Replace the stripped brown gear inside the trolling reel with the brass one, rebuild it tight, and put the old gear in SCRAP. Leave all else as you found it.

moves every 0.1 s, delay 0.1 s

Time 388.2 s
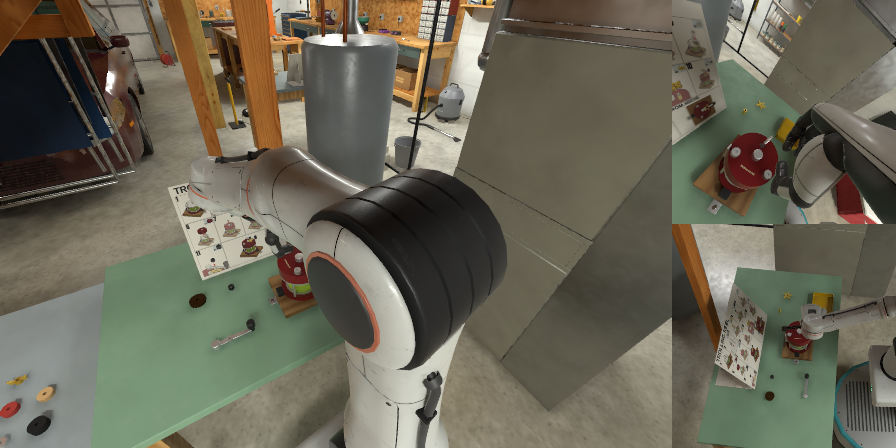C540 R476629381504600502580496560008t524546655i525588657m509562605r486557594l470556585e511534278

R512498525501461501500
R511498522502465501500
R510499520502469502500
R509499518502473502500
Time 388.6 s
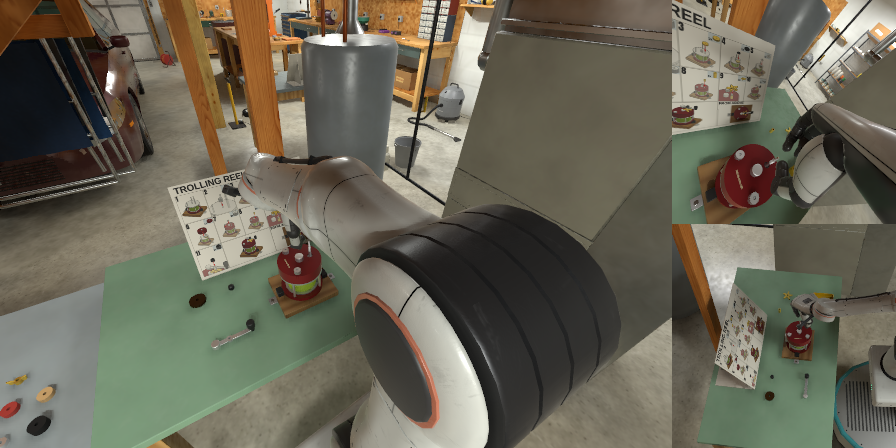C540 R480629391502600502533497595008t524546655i525588657m509562605r486557594l470556585e517534268

R509499516502477501500
R507501513502481501500
R507503513502483502500
R507504512502485502500
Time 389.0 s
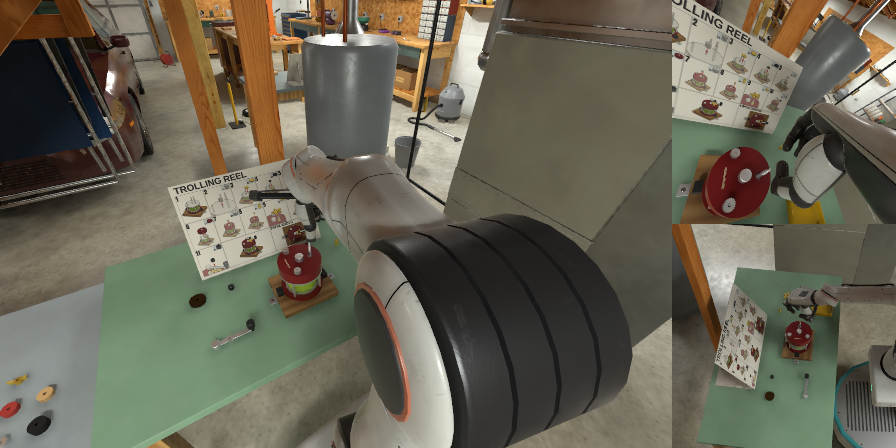C540 R483629398501600503496497600008t524546655i525588657m509562605r486557594l470556585e516534268

R506505512501485501500
R506506511501485501500
R506508511501485501500
R506511512500485501500
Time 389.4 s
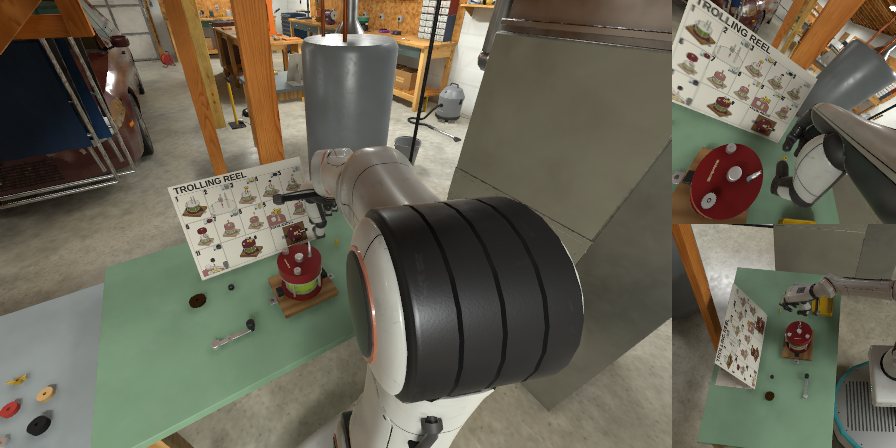C540 R486632403500600504472496596008t524546655i525588657m509562605r486557594l470556585e515534274

R506512514500484501500
R507514515500481501500
R508515516500479502500
R509520521500477502500
